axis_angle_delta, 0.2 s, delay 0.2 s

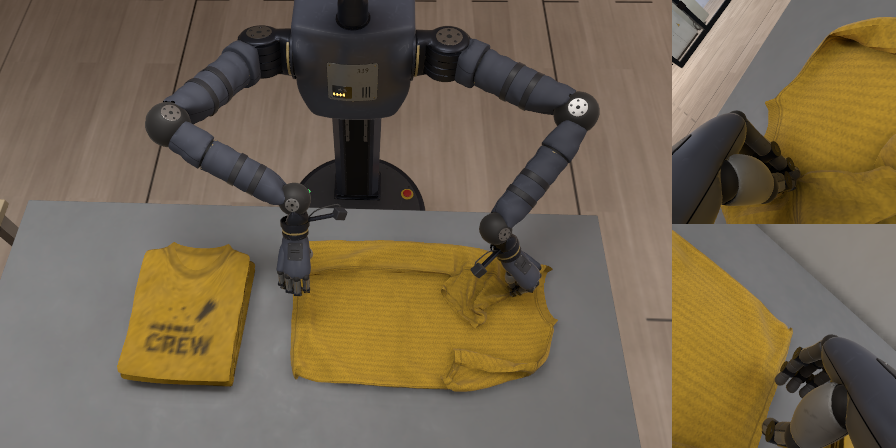R 564 -98 913, 0 0 -100, 100 0 0, 36, tips 15 21 125, 21 72 126, 4 72 126, -12 72 122, -28 74 109. L 540 418 823, 0 0 -100, -55 -83 0, 0, tips 13 -43 125, 22 -48 125, 2 -48 126, -13 -47 121, -28 -49 109. Base. Camera 1099 54 2179, -48 -6 -88, -5 100 -4

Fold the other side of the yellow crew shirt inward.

right position: 0.0 0.0 0.0; gripper: 3.6; thumb: 0.0 0.0 0.0; middle: 0.0 0.0 0.0; ring: 0.0 -0.1 0.1; little: 0.0 0.0 0.0
left position: -0.2 0.0 0.2; thumb: 0.6 -3.4 -1.7; index: -0.3 1.9 -0.9; middle: 0.3 1.0 -0.5; ring: 0.0 0.0 0.0; little: 0.0 -0.1 0.0
base: 0.0 0.0 0.0
